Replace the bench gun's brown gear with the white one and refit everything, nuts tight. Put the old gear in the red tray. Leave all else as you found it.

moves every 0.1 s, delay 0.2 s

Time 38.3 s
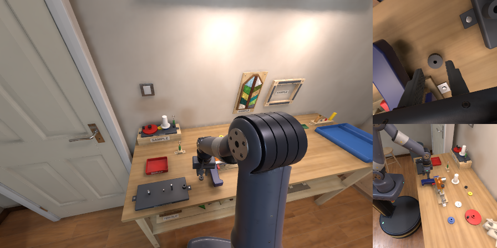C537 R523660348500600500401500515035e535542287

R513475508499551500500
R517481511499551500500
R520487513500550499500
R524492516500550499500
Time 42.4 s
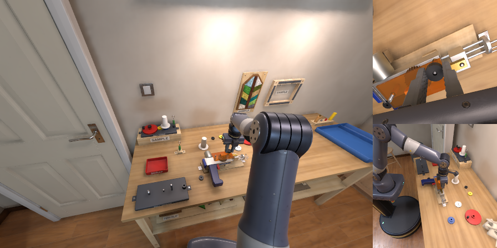C537 R566651377500600500600500503025e551551304

R500499499500441500500
R500499499501440500500
R500499499501440500500
R500499499501441500500
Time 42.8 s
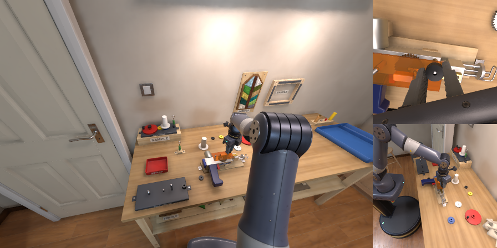C537 R566651377500600500566500575025e551551304

R500499499501440500500
R500499499501441500500
R500499499501442500500
R500499499501441500500
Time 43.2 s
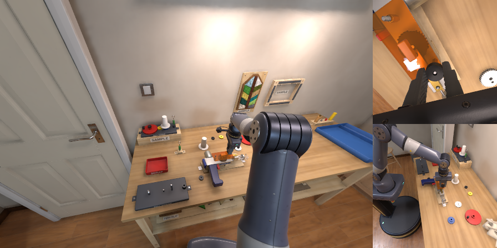C537 R566651377500600499482501598025e551551305

R500499499501441500500
R500499499501441500500
R499499499501441500500
R499499499501441501500
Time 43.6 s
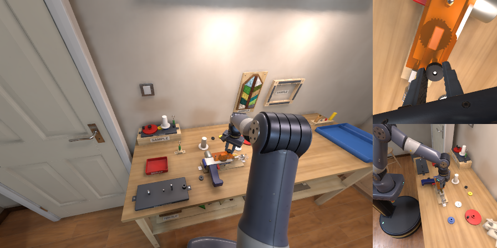C537 R566650377501600499412501547025e551551305

R499499499501441501500
R499499499501441500500
R499499499500441500500
R499499499500440500500
